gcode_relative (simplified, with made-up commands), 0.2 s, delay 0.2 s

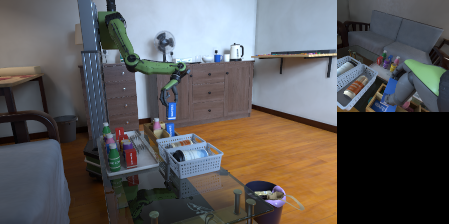R 348 -554 650, 6 -31 -95, -95 -31 4, 41, tips 16 18 124, 24 74 125, 7 74 125, -10 43 56. Base. Camera 133 -1759 903, 16 96 -24, 98 -17 -4

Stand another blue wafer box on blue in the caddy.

G91 G1 X0.8 Y0.2 Z-10.7 A0.0 B0.0 C0.0 S26.8
